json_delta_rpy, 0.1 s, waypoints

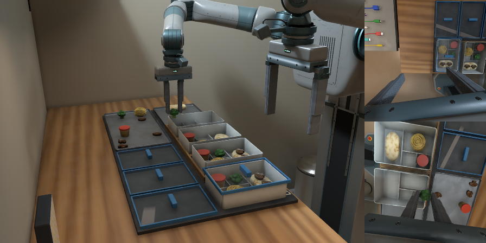R 570 -242 960, 1 -1 -100, 99 -15 1, 35. L 552 348 1115, 0 0 -100, 0 -100 0, 128. Base. Camera 1098 928 1399, -40 -84 -35, -90 44 -2

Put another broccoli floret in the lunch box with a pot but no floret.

{"right": {"position": {"x": -54.5, "y": 102.2, "z": 0.2}, "rotation": {"roll": 0.1, "pitch": 0.3, "yaw": 0.3}, "grip": 0.27}, "left": {"position": {"x": 0.3, "y": 0.4, "z": -0.4}, "rotation": {"roll": 0.0, "pitch": -0.1, "yaw": 0.0}}, "base": {"forward": 0.1, "left": 0.2, "turn_left": 0.0}}
